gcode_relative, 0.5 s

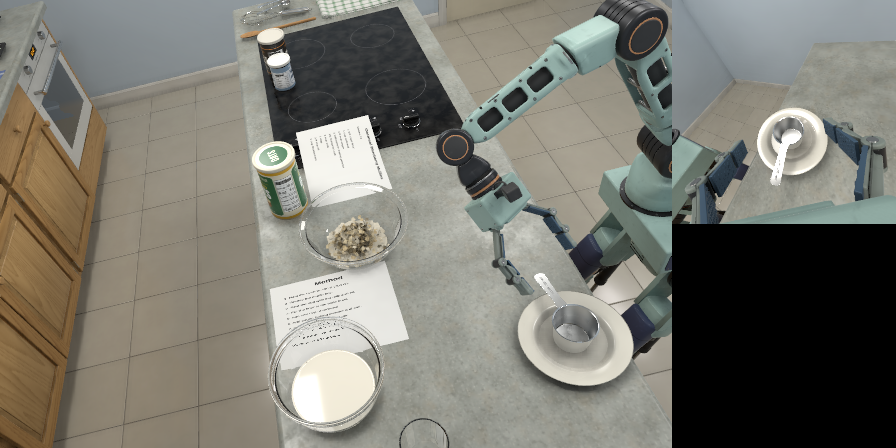R 408 231 175, -42 64 -65, 84 54 0, 124. Camera 768 796 1037, 0 -68 -73, -97 18 -16

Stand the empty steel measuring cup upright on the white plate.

M2
